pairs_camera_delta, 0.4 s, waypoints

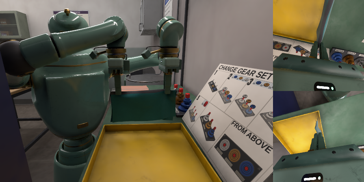R -67 0 550, 2 97 26, -3 -26 97, 2. L 115 -4 557, 1 96 27, -4 -26 96, 8. Base. Camera 322, -1 -97 -26

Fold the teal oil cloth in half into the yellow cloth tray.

R: position x=+0 y=+0 z=+0 grip=+1 | L: position x=-1 y=-1 z=+0 rotation rx=-0.1 ry=+0.0 rz=+0.0 grip=-4 | base forward=+37 left=-25 turn_left=+0.0
